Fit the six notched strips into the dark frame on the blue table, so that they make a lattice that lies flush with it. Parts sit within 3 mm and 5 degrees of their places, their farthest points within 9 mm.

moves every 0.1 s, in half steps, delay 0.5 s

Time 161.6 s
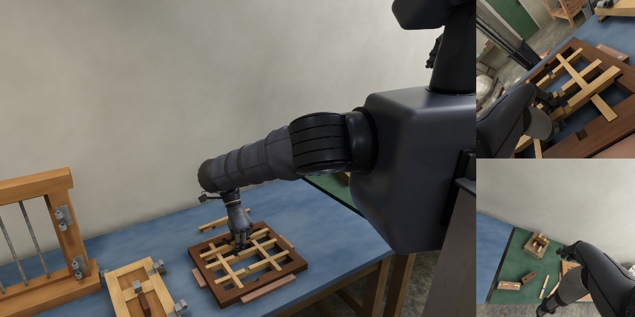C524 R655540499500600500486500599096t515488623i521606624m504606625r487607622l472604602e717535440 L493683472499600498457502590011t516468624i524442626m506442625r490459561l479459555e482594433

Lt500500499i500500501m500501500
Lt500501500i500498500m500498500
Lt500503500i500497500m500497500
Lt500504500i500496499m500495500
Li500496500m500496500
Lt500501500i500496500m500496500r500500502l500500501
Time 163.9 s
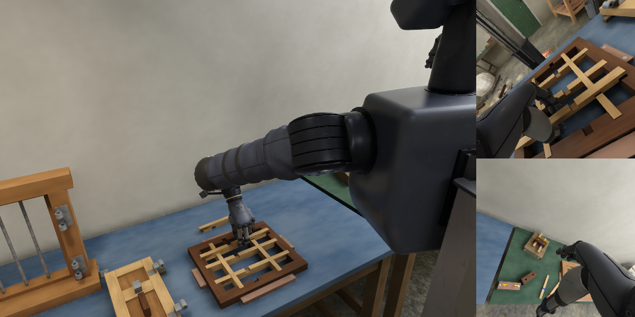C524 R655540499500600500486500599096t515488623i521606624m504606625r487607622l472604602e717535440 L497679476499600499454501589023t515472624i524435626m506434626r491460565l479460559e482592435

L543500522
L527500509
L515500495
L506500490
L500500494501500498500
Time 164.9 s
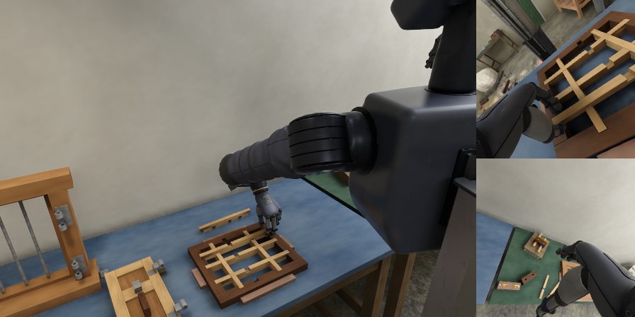C524 R655540499500600500486500599096t515488623i521606624m504606625r487607622l472604602e717535440 L519679487500600500452500588022t515472624i524435626m506435626r491459566l479461560e495595444

L481478494e474482494
L460486486
L444496479
L440500478
L440500478
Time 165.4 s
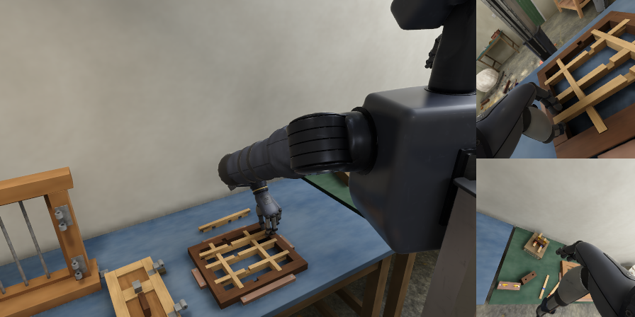C524 R655540500500600500486500599096t515488623i521606624m504606625r487607622l472604602e717535440 L519677487500600500452500588022t515472624i524435626m506435626r491459566l479461560e494594443

L442500478
L442500478
L443500481
L454504485
L473514491
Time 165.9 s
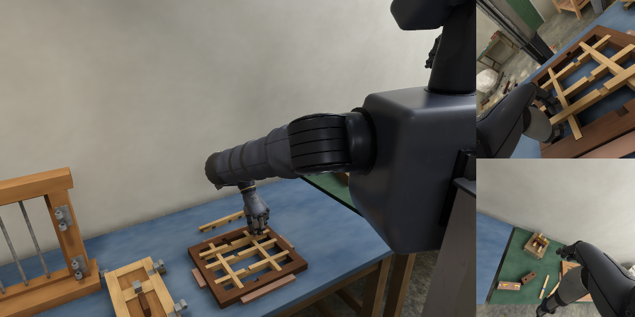C524 R655540499500600500486500599096t515488623i521606624m504606625r487607622l472604602e716535440 L504676482500600500452500588022t515472624i524435626m506435626r491459566l479461560e485591438

L491514496
L498508499
L500504500
hold
hold
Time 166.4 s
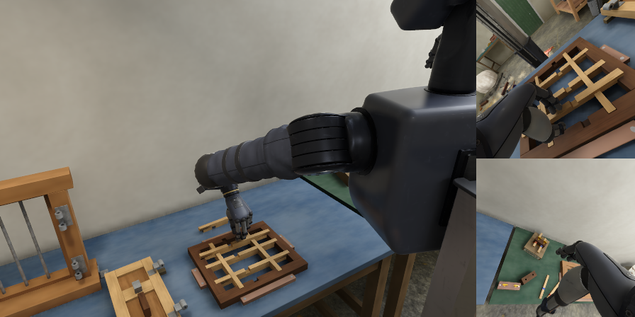C524 R655540499500600500486500599096t515488623i521606624m504606625r487607622l472604602e716535440 L491677478500600500452500588022t515472624i524435625m506435626r491459566l479461560e481591434

L505508489
L506510479e485494485
L492510471
L470504468
L448502464
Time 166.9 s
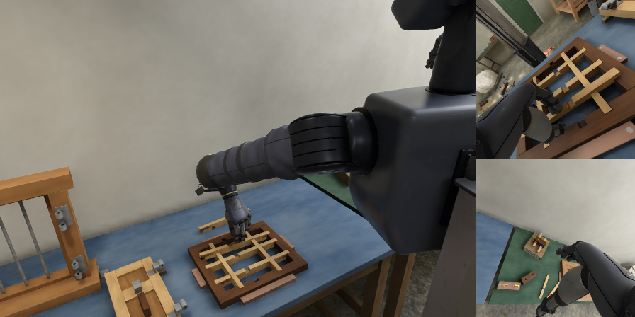C524 R655540499500600500486500599096t515488623i521606624m504606625r487607622l472604602e717535440 L491677478500600500452500588022t515472624i524435625m506435626r491459566l479461560e481591434

L433498462
L426500459
L426500459
L433500462
L445502466
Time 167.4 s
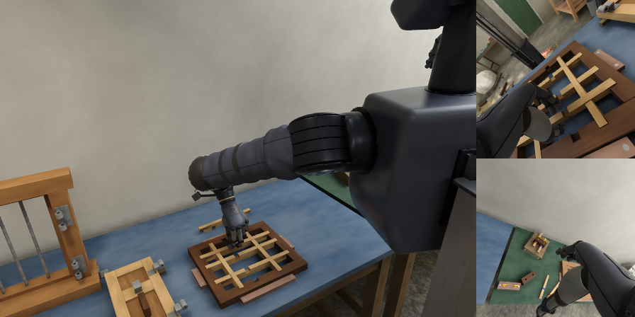C524 R655540499500600500486500599096t515488623i521606624m504606625r487607622l472604602e717535440 L486679470500600500452500588022t515472624i524435625m506435626r491459566l479461560e475590428

L469500476
L490500483
L499500491
hold
hold
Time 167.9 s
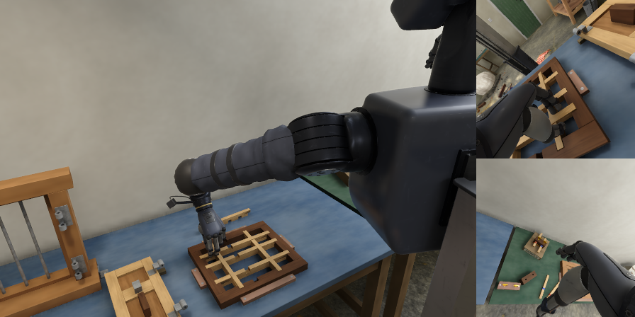C524 R655540499500600500486500599096t515488623i521606624m504606625r487607622l472604602e717535440 L467679460500600500452500588022t515472624i524435625m506435626r491459566l479461560e469588421

hold
L510494508
L519488517
L534492527e509496521
L546496536
L552498543
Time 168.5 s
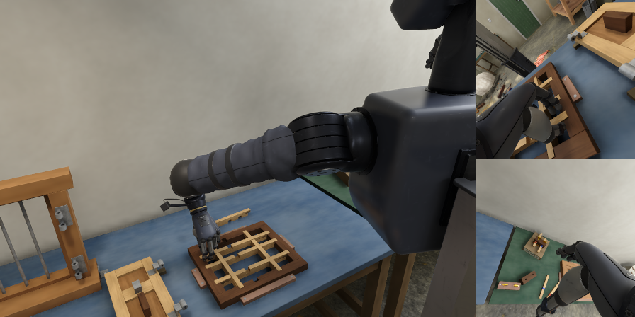C524 R655540499500600500487500599096t515488623i521606624m504606625r487607622l472604602e717535440 L465679457500600500452500588022t515472624i524435625m506435626r491459566l479461560e468587419

L552500543
L552500543
L548500541
L541504536
L534510527
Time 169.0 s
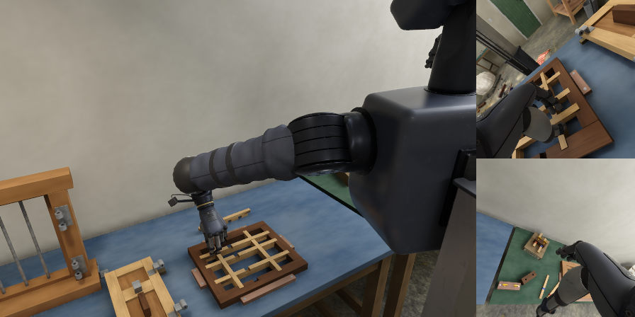C524 R655540499500600500486500599096t515488623i521606624m504606625r487607622l472604602e717535440 L474677464500600500452500588022t515472624i524435625m506435626r491459566l479461560e471588424

L520516515
L507518505
L500516500
hold
hold
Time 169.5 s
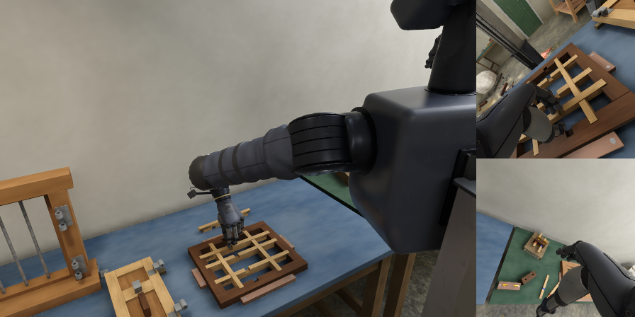C524 R655540499500600500486500599096t515488623i521606624m504606625r487607622l472604602e717535440 L487678475500600500452500588022t515472624i524435625m506435626r491459566l479461560e480591433

hold
L500498500t500504500i500495500m500495500
L500478500t500505500i500494500m500494500
L497450501500494500500i500496500e470468490
L497436503500488500500m500499500
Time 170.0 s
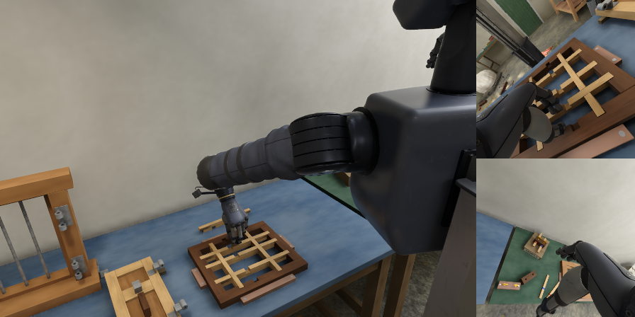C524 R655540499500600500486500599096t515488623i521606624m504606625r487607622l472604602e717535440 L489679476500600500452500588022t515472624i524435625m506435625r491459566l479461560e481592434

L497454507500478500500
L495482511500468500500
L495498513500462500500
L493502517500462500500
L494502515500462500500
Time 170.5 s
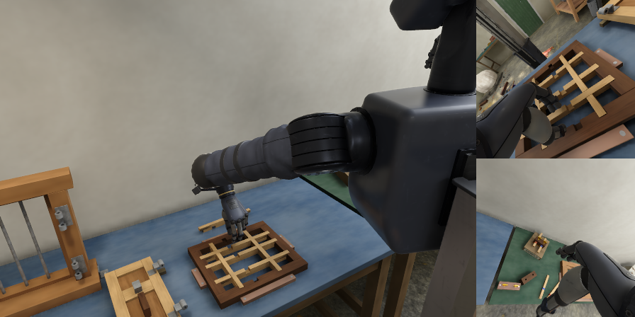C524 R655540500500600500486500599096t515488623i521606624m504606625r487607622l472604602e717535440 L488672477500600500450500586032t515476624i524430625m506429625r491459566l479461560e476586432

L495500513500464500500
L495498513500464500500
L497500514501462498500
L497500514500462500500
L494500515500464500500
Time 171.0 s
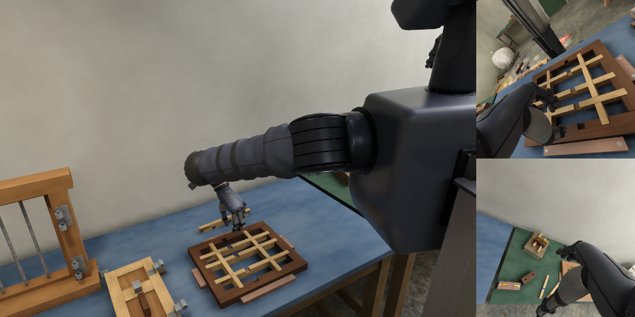C524 R655540500500600500487500599096t515488623i521606624m504606625r487607622l472604602e717535440 L487668480500600500425500566031t515476624i524430625m506430625r491459566l479461560e474587430

L494500515502464501500
L495500513502462501500e485496485
L497500514500464500500
L496500516500464500500
L495502513500462500500
